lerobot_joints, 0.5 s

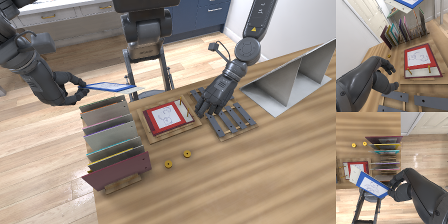R joints 82 50 -70 75 -83 103 -120, 474 -284 225, -60 50 -63, 58 -27 -77, 0, tips 14 40 124, 23 54 125, 5 54 125, -10 43 56, -22 42 51. L joints 106 20 -146 81 19 17 92, 538 69 76, -3 -15 -99, -51 85 -12, 29, tips 15 -25 125, 23 -69 125, 6 -69 125, -10 -40 66, -22 -39 60. Torso joints 324. Base. Camera 870 -165 556, -59 18 -79, 30 96 0
{"right_j1.pos": 82.4, "right_j2.pos": 50.0, "right_j3.pos": -69.7, "right_j4.pos": 75.2, "right_j5.pos": -83.3, "right_j6.pos": 102.7, "right_j7.pos": -120.2, "right_grip.pos": 0, "right_thumb_x.pos": 14.1, "right_thumb_y.pos": 39.9, "right_thumb_z.pos": 123.8, "right_index_x.pos": 23.4, "right_index_y.pos": 53.7, "right_index_z.pos": 125.4, "right_middle_x.pos": 5.4, "right_middle_y.pos": 54.0, "right_middle_z.pos": 124.5, "right_ring_x.pos": -10.1, "right_ring_y.pos": 42.7, "right_ring_z.pos": 55.9, "right_little_x.pos": -21.7, "right_little_y.pos": 42.0, "right_little_z.pos": 50.6, "left_j1.pos": 106.2, "left_j2.pos": 20.4, "left_j3.pos": -146.3, "left_j4.pos": 81.0, "left_j5.pos": 18.5, "left_j6.pos": 17.5, "left_j7.pos": 92.1, "left_grip.pos": 30, "left_thumb_x.pos": 15.3, "left_thumb_y.pos": -24.7, "left_thumb_z.pos": 124.5, "left_index_x.pos": 23.5, "left_index_y.pos": -68.7, "left_index_z.pos": 125.4, "left_middle_x.pos": 6.1, "left_middle_y.pos": -69.2, "left_middle_z.pos": 125.2, "left_ring_x.pos": -9.8, "left_ring_y.pos": -40.3, "left_ring_z.pos": 66.0, "left_little_x.pos": -21.6, "left_little_y.pos": -39.1, "left_little_z.pos": 59.8, "t1.pos": 324.3, "forward.pos": 0.0, "left.pos": 0.0, "turn_left.pos": 0.0}

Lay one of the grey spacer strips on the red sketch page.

{"right_j1.pos": 78.1, "right_j2.pos": 46.6, "right_j3.pos": -70.9, "right_j4.pos": 64.1, "right_j5.pos": -73.9, "right_j6.pos": 106.3, "right_j7.pos": -112.7, "right_grip.pos": 0, "right_thumb_x.pos": 16.6, "right_thumb_y.pos": 63.2, "right_thumb_z.pos": 113.8, "right_index_x.pos": 20.7, "right_index_y.pos": 41.1, "right_index_z.pos": 120.1, "right_middle_x.pos": 5.1, "right_middle_y.pos": 43.5, "right_middle_z.pos": 119.3, "right_ring_x.pos": -10.5, "right_ring_y.pos": 42.2, "right_ring_z.pos": 55.7, "right_little_x.pos": -21.2, "right_little_y.pos": 42.0, "right_little_z.pos": 50.5, "left_j1.pos": 99.4, "left_j2.pos": 19.8, "left_j3.pos": -140.4, "left_j4.pos": 60.8, "left_j5.pos": -4.5, "left_j6.pos": 43.5, "left_j7.pos": 89.9, "left_grip.pos": 31, "left_thumb_x.pos": 15.4, "left_thumb_y.pos": -24.5, "left_thumb_z.pos": 124.5, "left_index_x.pos": 23.4, "left_index_y.pos": -69.1, "left_index_z.pos": 125.9, "left_middle_x.pos": 6.1, "left_middle_y.pos": -68.9, "left_middle_z.pos": 125.1, "left_ring_x.pos": -9.8, "left_ring_y.pos": -40.2, "left_ring_z.pos": 65.4, "left_little_x.pos": -20.6, "left_little_y.pos": -38.8, "left_little_z.pos": 59.5, "t1.pos": 323.9, "forward.pos": 0.2, "left.pos": 0.1, "turn_left.pos": 0.0}
